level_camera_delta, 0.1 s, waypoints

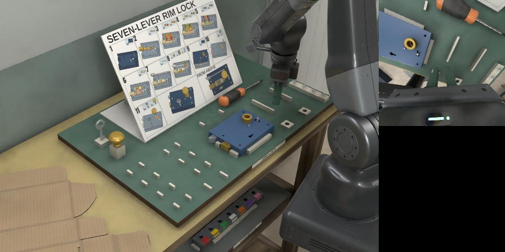R 263 784 1158, 0 100 -1, 28 1 96, 17. Base. Camera 1694, 1 61 79, 100 -2 0

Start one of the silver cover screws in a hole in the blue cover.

R569503542501456500500 B500500500
